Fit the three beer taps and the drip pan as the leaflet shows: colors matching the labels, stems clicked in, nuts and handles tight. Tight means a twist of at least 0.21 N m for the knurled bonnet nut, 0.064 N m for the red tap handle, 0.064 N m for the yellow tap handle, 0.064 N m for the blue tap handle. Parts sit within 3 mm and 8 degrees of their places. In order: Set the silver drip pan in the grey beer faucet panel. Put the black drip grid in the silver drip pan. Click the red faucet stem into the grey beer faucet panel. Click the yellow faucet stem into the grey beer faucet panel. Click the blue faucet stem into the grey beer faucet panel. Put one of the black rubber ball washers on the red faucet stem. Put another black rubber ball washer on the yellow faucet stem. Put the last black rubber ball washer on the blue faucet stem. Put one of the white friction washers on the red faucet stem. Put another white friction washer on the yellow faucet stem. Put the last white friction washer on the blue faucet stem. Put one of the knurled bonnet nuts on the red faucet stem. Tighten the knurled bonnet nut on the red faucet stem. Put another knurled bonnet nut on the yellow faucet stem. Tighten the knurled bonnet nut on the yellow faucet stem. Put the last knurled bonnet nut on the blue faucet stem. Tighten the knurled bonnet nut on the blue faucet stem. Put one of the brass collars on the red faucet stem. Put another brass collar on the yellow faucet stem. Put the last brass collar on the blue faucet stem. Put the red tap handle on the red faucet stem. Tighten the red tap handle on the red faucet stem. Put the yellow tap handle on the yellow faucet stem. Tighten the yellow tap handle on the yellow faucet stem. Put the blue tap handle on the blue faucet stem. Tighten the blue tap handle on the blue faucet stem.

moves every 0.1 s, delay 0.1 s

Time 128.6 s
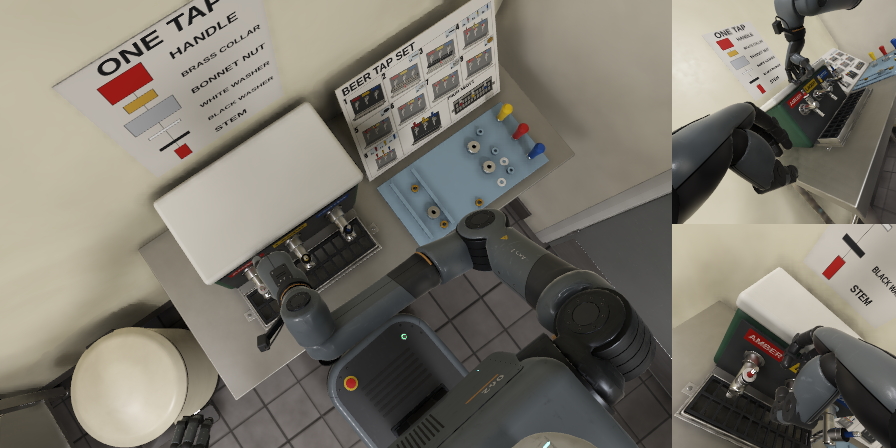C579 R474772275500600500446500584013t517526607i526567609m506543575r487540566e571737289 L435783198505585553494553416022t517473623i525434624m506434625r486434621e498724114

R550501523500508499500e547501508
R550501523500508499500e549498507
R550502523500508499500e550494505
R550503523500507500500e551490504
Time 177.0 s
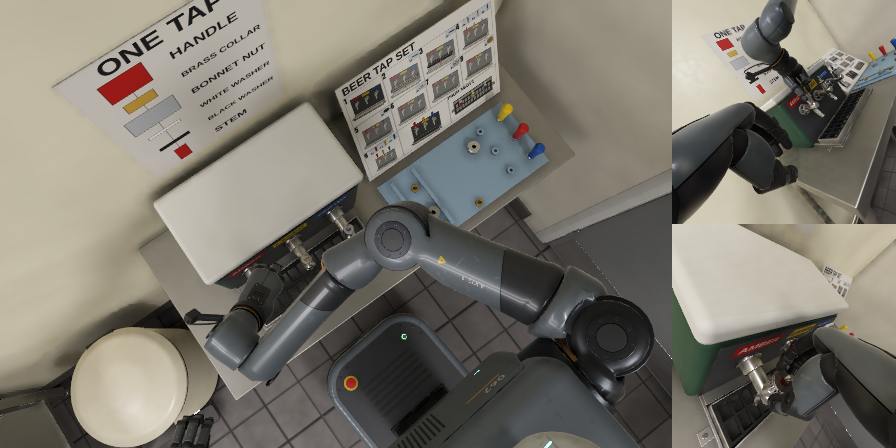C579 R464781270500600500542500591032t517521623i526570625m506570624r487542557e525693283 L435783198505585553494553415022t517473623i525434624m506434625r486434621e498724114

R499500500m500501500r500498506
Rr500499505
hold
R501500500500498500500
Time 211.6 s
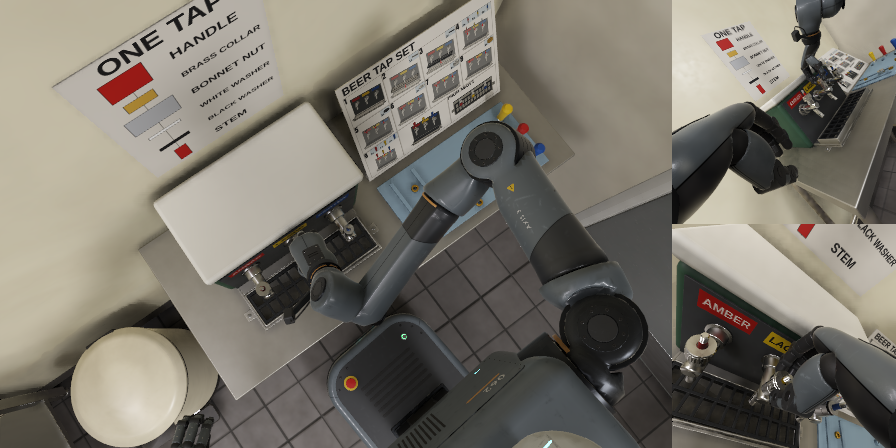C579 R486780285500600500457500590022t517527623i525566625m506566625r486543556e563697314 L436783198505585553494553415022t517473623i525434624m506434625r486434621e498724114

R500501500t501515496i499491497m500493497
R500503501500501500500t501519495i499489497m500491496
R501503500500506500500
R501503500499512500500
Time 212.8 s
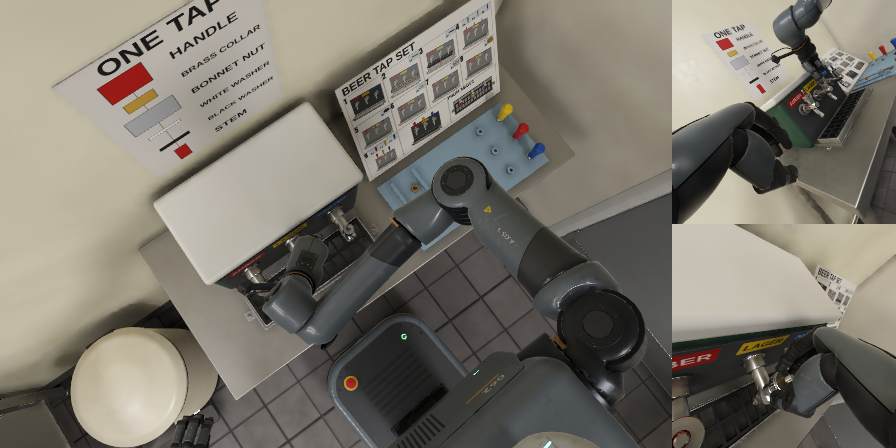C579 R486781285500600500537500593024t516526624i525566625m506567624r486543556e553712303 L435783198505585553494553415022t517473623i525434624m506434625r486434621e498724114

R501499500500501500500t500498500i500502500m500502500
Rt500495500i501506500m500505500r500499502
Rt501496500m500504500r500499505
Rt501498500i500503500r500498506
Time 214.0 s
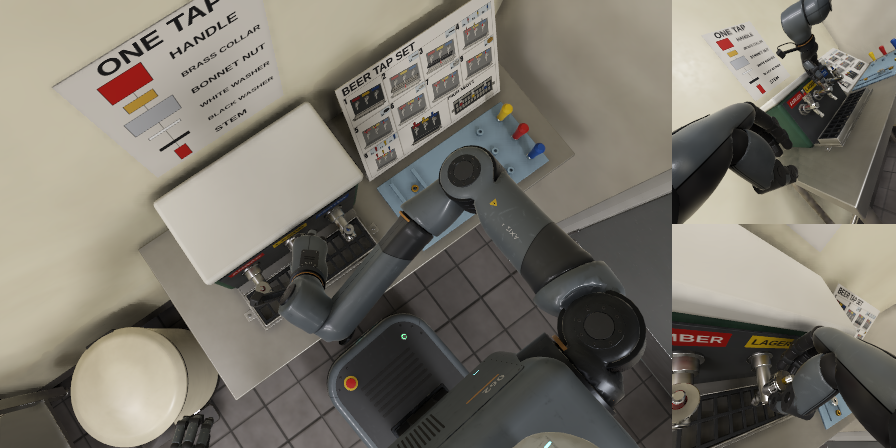C579 R486781286500600500498500600032t517523624i526571625m506571624r487540566e557705309 L435783198505585553494553416022t517473623i525434624m506434625r486434621e498724114

R500500500500445500500
R500500500500444500500e530467518
R500500500500444500500
R500499500499444500500e523470510
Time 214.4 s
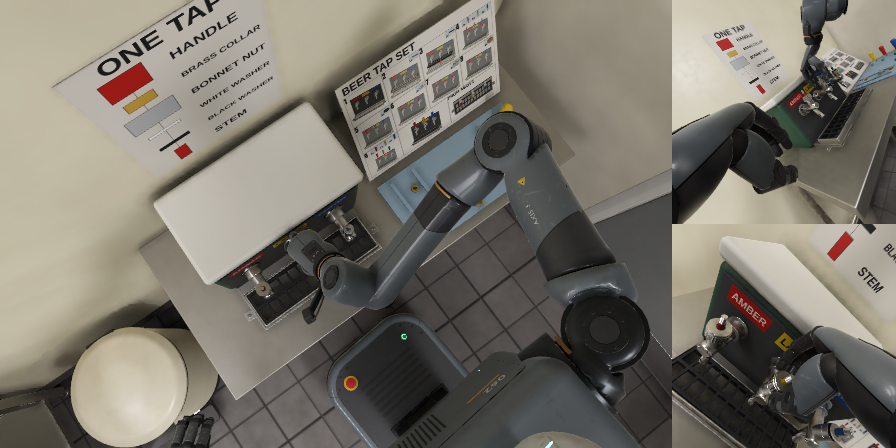C579 R486781285501600501425500566032t517522624i526571625m506571624r487540566e569691318 L436783198505585553494553416022t517473623i525434624m506434625r486434621e498724114

R500500500499444500500e510470505
R500499500499444500500
R500499501499445500500
R499500501499445500500
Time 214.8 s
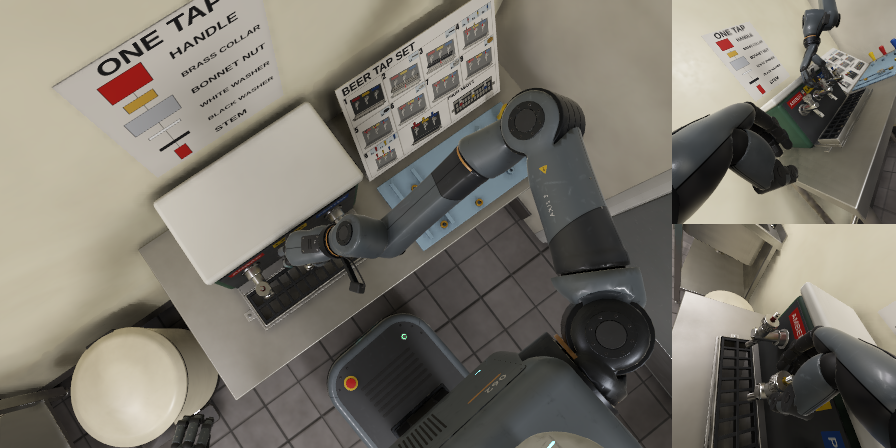C579 R486781285500600501401501488032t517522624i526571625m506571624r487540566e573678320 L436783198504585553494553415022t517473623i525434624m506434625r486434621e498724115

R499499500499444500500e461481486
R499499500500444499500
R500499501500445499500i499494500m500495500e462507483
R499499500500445499500e469520485
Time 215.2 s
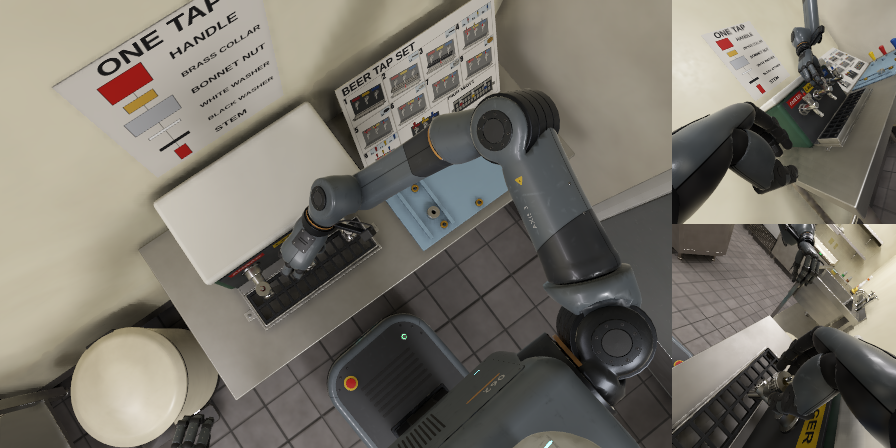C579 R486781285499600501443500418032t517522624i526571625m506571624r487540566e558670315 L436783198505585553494553415022t517473623i525434624m506434625r486434621e499724114

R500500500500451498500i499493499m500495500e474526486 Le500499500
R500500501500462498500i500495499m500495500
R499500501500482499500t500501500i500498500m500498500
R499500500500507500500t501508499i500495499m500498499r500500499
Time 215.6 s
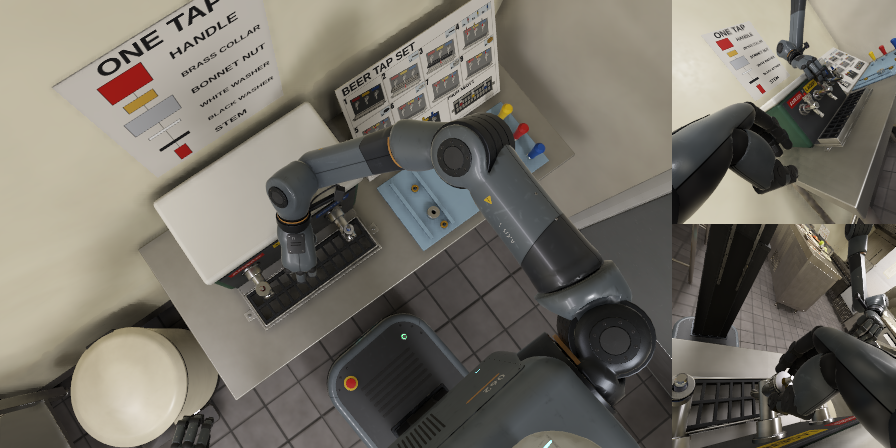C579 R486781285500600500510500401026t517522624i525565625m506565625r487540566e547678309 L436783198504585553494553415022t517473623i525434624m506434625r486434621e498724114

R500500500500529500500t501516497i499492498m500495498r500500497
R500500501500545500500t501518495i499491497m500494497 L501499502
R500500501500553501500t502514497m500495498r500500497
R499500500500555501500t503515496i499491497m500494497r500500497 L500500500
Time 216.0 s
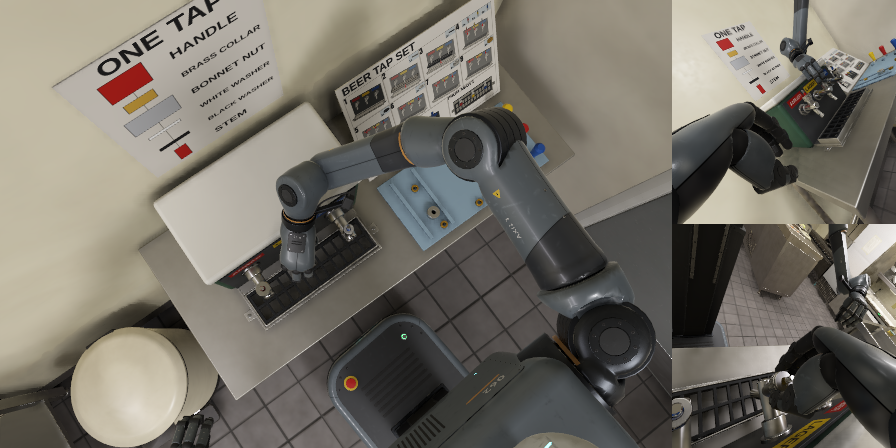C579 R486781285501600500476500403023t516525623i525564625m506564624r487540564e554676313 L435783198505585553494553416022t517473623i525434624m506434625r486434621e498724114

R499499500500556501500t503516496i499489497m500492497
R499499500499556501500t503517495r500500497 L500500499
R499499500499556501500
R499499501500556501500t503518495r500501497e512509504
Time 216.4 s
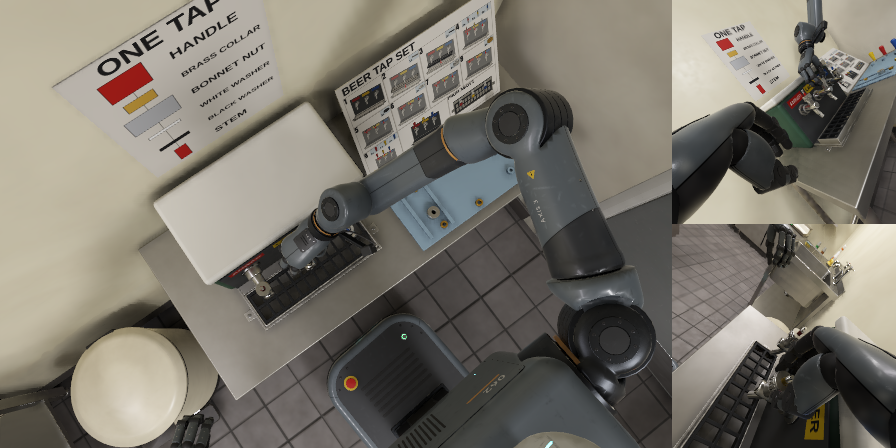C579 R486781285500600500412500453022t516525623i525564625m506564624r487540561e567673319 L435783198505585553494553416022t517473623i525434624m506434625r486434621e498724114

R499499501500556501500
R500499500500556500500e490519497
R500499500501556500500r500501498
R500499500501556500500e474523490
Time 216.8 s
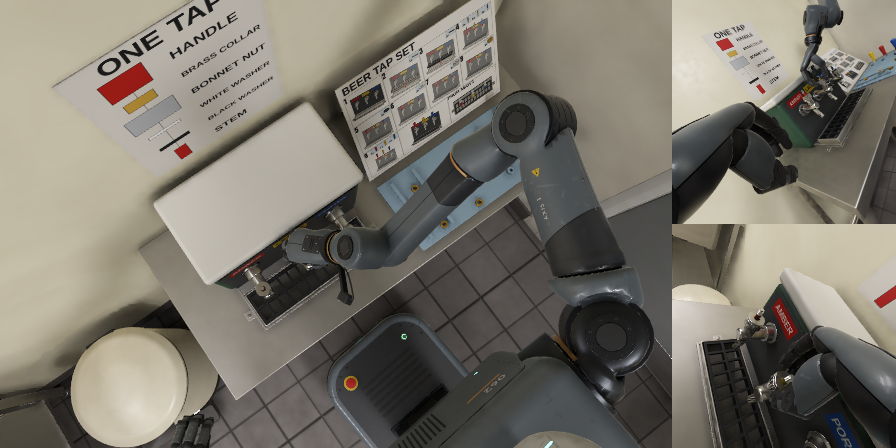C579 R486781285500600499406501534022t517525623i525565625m506564624r487541558e569679319 L436783198504585553494553415022t517473623i525434624m506434625r486434621e498724114

R500499500500556500500
R500499500501556500500e471529483
R500499500501556500500
R500499500501556500500e474529478
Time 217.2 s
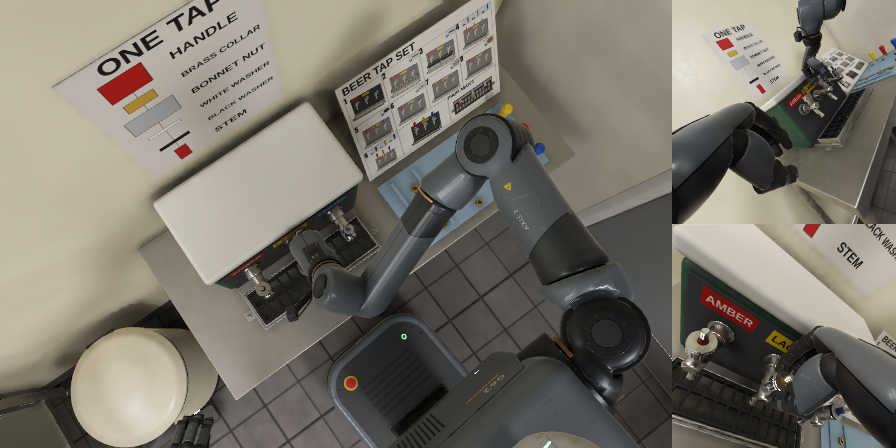C579 R486781286500600499463501593022t517525623i525564625m506564624r486542556e558691314 L435783198504585553494553415022t517473623i525434624m506434625r486434621e498724114

R501499500500549500500t501509498i500494498m500497499e476519480
R501499500500538499500t500501500i500501500m500500501
Rt500499500m500501500
R500499499500493500500t500499500i500502500m500502500
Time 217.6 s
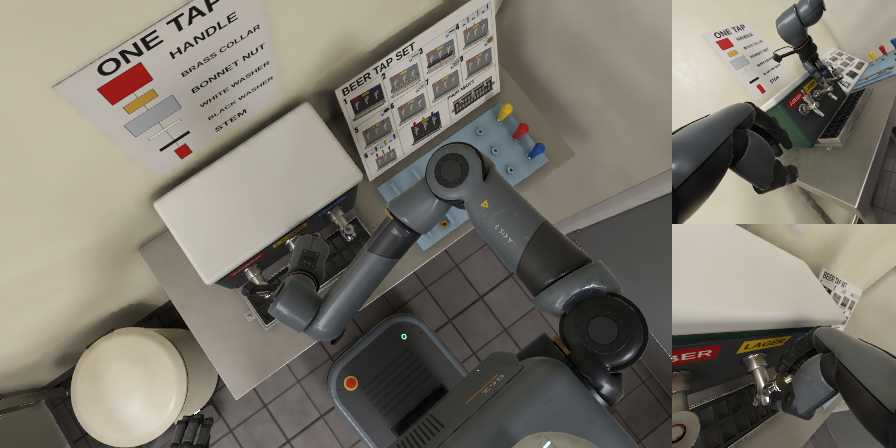C579 R486781286500600500533500594024t517524623i525565625m506564624r486542556e549700306 L435783198505585553494553415022t517473623i525434624m506434625r486434621e498724114

R499499500500471500500t500498500i500502500m500502499e508484511
R499499500500455500500t500498500i500503500m500503500
R500500500500447500500t500497500i500503500m500503500e519471519
R500501499500444500500m500502500e523469519
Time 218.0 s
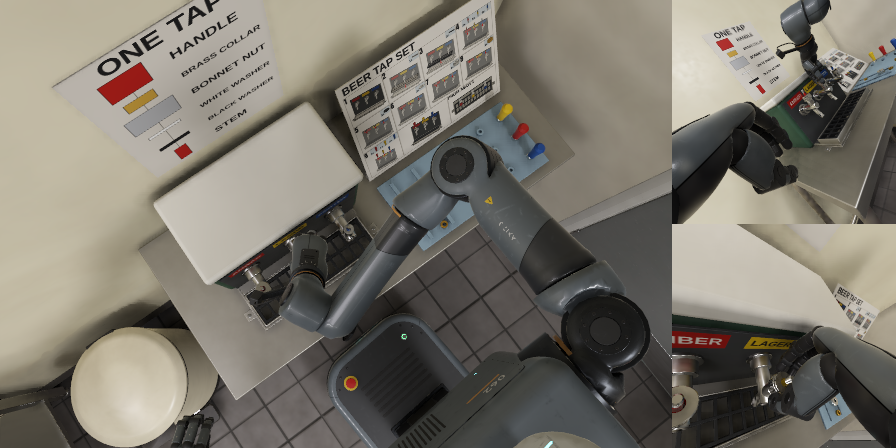C579 R486781286500600500499500600029t517522624i525568625m506567624r486542556e552695310 L436783198505585553494553415022t517473623i525434624m506434625r486434621e498724114

R500500499500444500500t501500500i500503500m500503500r500499504e527469518
R501500499500444500500t500502500r500498506e528472515
R501500499500444500500r500498507
R500499500499444500500r500499505e524476510
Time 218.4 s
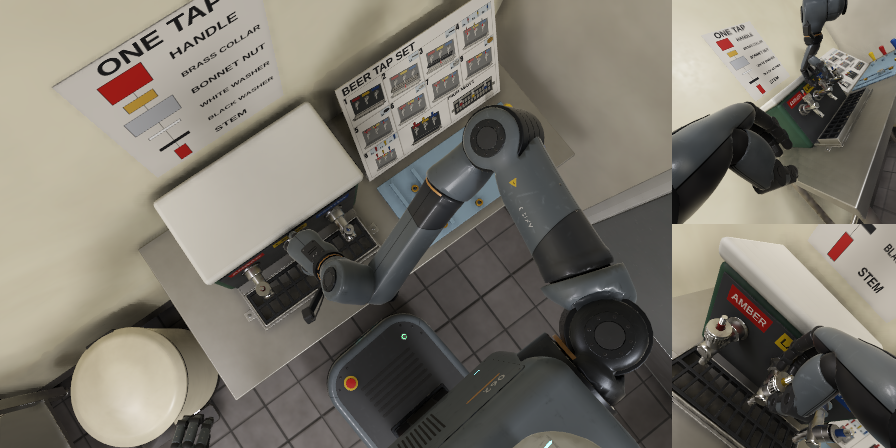C579 R486781286501600501425500566033t517521624i526571625m506570624r487541560e562682317 L436783198505585553494553416022t517473623i525434624m506434625r486434621e498724114

R501500500499444500500r500500504
R500500500499444500500
R500500500499444500500i500499499
R501500501499444500500r500500501
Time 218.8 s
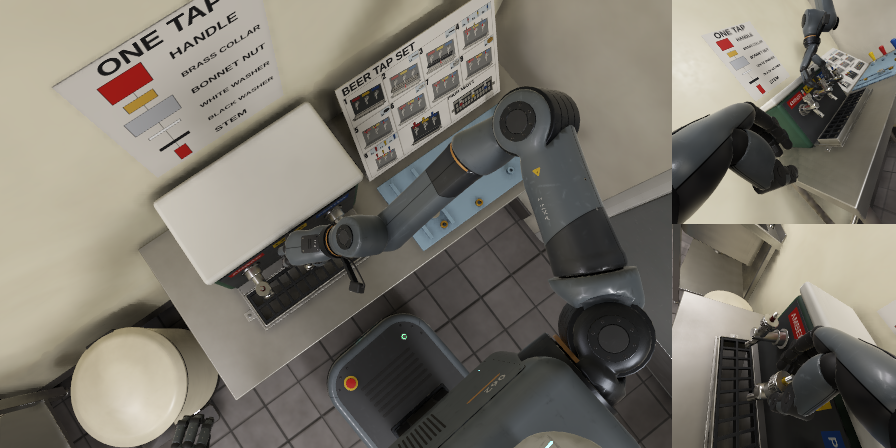C579 R486781285500600501401500488033t517522624i526572625m506571624r487540566e569674319 L436783198504585553494553415022t517473623i525434624m506434625r486434621e498724114

R501500501500445499500e481503494
R500500500500445499500
R500500500500444499500t500505500i500496500m500496500
R500499500499444499500i499491500e459509481
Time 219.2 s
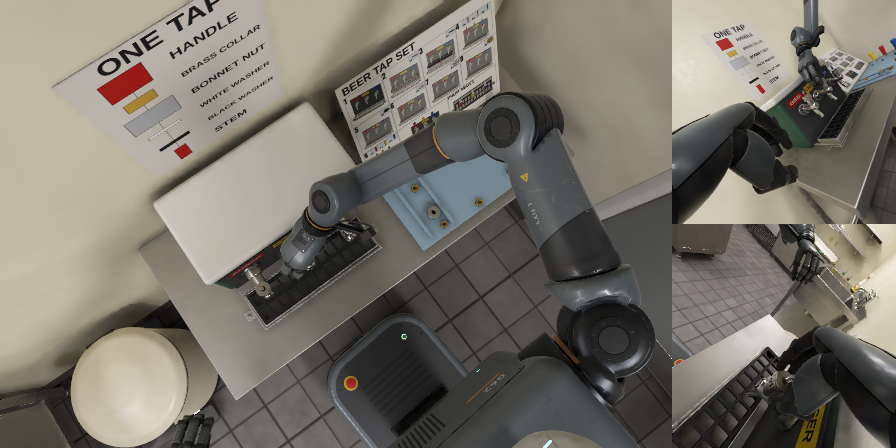C579 R486781285499600501442501418032t517522624i526571624m506571624r487540566e562675317 L436783198504585553494553415022t517473623i525434624m506434625r486434621e498724114

R500499500500451499500t500505500m500496500
R499499499500462499500t500499500i500499500
Rt500507498i500499499m500498499r500500499
R499500500500506499500t501516496i500496498m500495498r500500497
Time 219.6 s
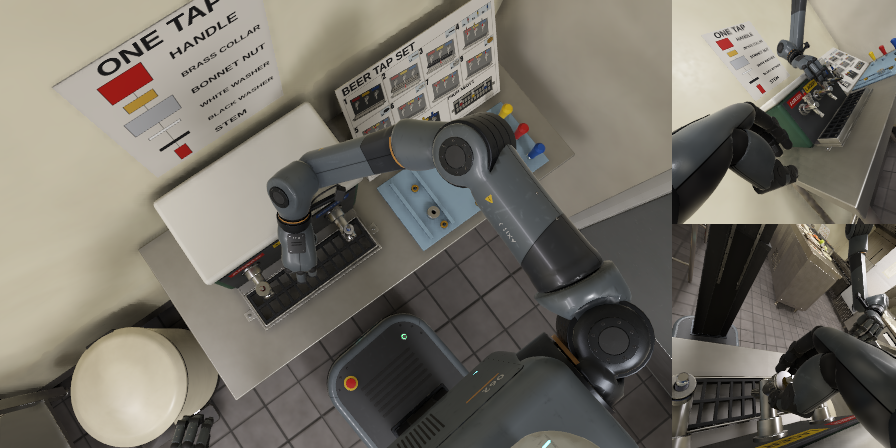C579 R486781285499600500510500401025t517524624i525566625m506567624r487540566e548678310 L435783198505585553494553415022t517473623i525434624m506434625r486434621e498724114

R499500500500529500500t501522494i499493498m500492497
R499500499500545501500t501520494r500500497
R499499499499553501500i499491498r500500497
R499499499499555501500r500500497
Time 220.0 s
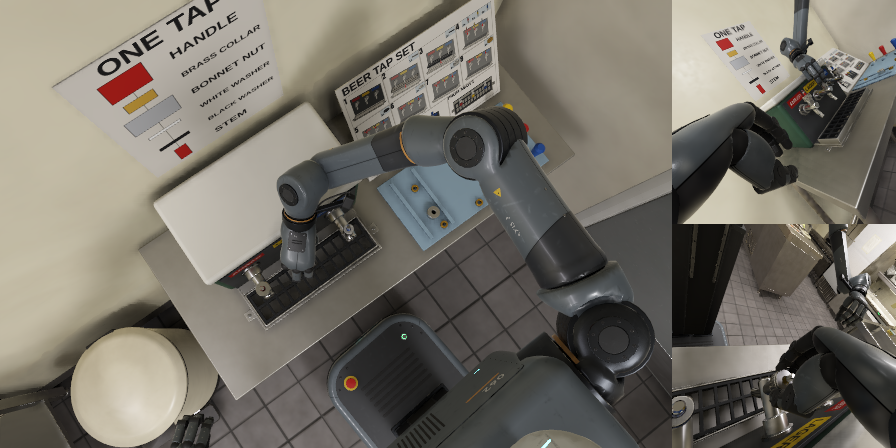C579 R486781286500600501475501403022t517527623i525566624m506566624r487540563e555677314 L436783199505585553494553415022t517473623i525434624m506434625r486434621e498724114

R498499499500555501500t502518495m500492497r500500497
R498499499500555500500r500500497
R498499500500556501500
R498499501500555501500
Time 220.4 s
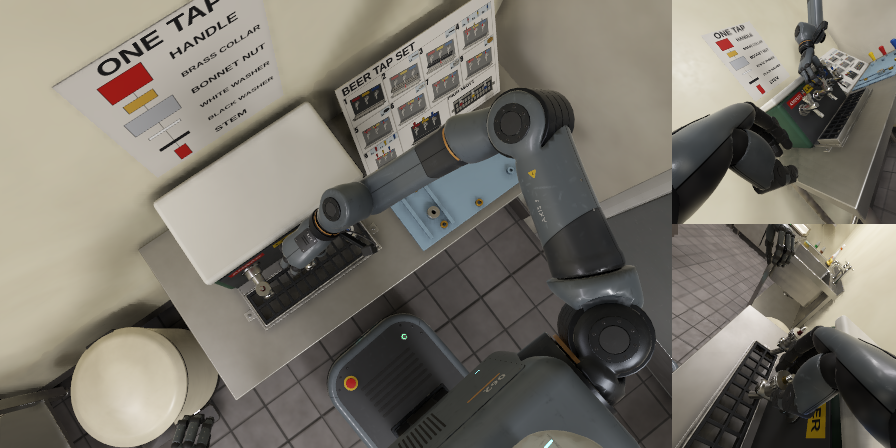C579 R486781285501600500412500453022t516527623i525565624m506566624r487540560e568673319 L436783199505585553494553416022t517473623i525434624m506434625r486434621e498724114

R498499501500555501500t503519495r500501498
R498499501501555500500
R498499501501555500500e479520493
R498499502501555500500r500502499e473523489
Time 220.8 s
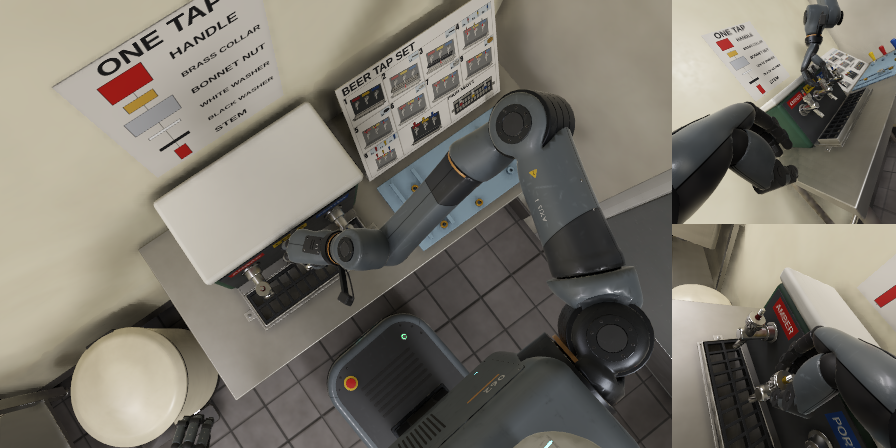C579 R486781285500600499406501535022t516527623i525565624m506566624r487541557e568678319 L436783198504585553494553415022t517473623i525434624m506434625r486434621e498724114

R499499502501556500500e473526487
R500499502501556500500e472527484
R500499502501556500500
R500499502501555500500e476531479 L501499501
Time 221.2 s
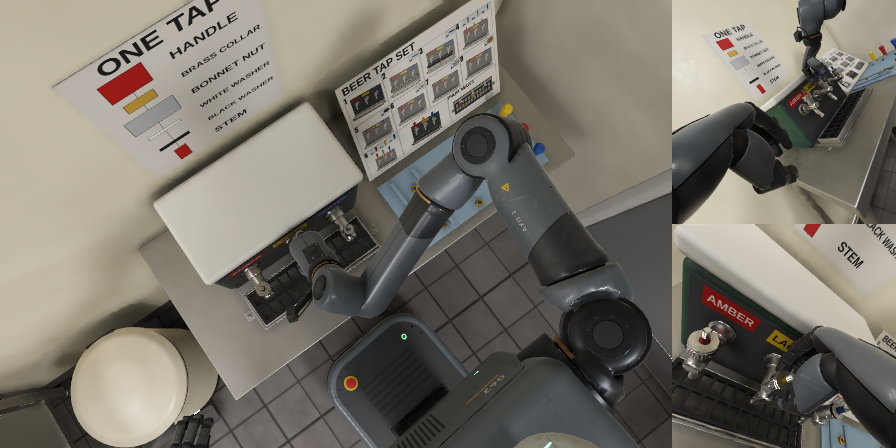C579 R486782285500600499463501593022t516527623i525565624m506566624r486543556e556689314 L435783198505585553494553415022t517473623i525434624m506434625r486434621e498724114

R501499502501549499500t501510498i500496499m500496499
R502499501501538499500t500501500i500501500m500500501
R502499501500524500500t500499500m500501500
R502500501500510500500t500499500i500502500m500502500
